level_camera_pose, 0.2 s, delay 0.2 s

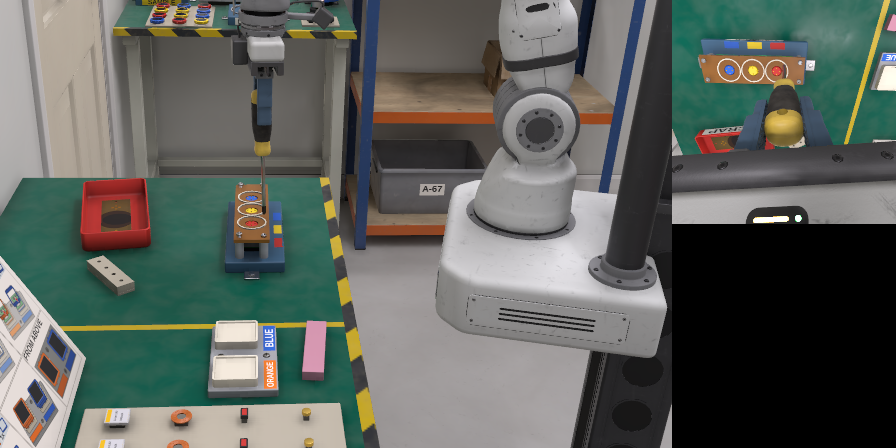R -94 442 1239, -1 100 0, 19 0 -98, 31. Base. Camera 691, 2 45 89, 100 -4 0
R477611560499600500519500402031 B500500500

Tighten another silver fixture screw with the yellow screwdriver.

R476611577499600500590501457000
